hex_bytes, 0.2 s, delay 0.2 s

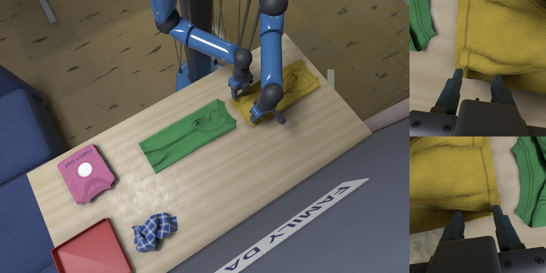R 157 946 490, 9 98 -15, -85 0 -52, 46. L 234 945 375, 0 100 1, 85 0 52, 46. Base. Camera 993, 0 96 29, 100 0 0

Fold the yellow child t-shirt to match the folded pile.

7F780483080080080081A7FB7FD83680080080082D800800800
